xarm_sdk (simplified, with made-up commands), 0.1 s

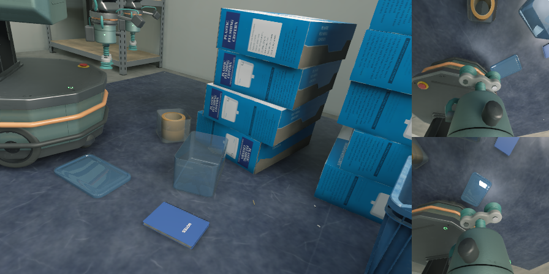R 313 -372 395, 0 0 -100, 0 -100 0, 40. L 382 -68 389, 0 0 -100, 0 -100 0, 40. Camera 378 -1172 591, 25 86 -45, 97 -23 11
right.set_servo_cartesian([312.8, -371.9, 395.3, -180.0, 0.0, 0.0])
right.set_gripper_position(850)
left.set_servo_cartesian([381.9, -67.8, 389.5, 179.9, 0.1, 0.0])
left.set_gripper_position(850)

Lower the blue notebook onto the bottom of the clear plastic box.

pass
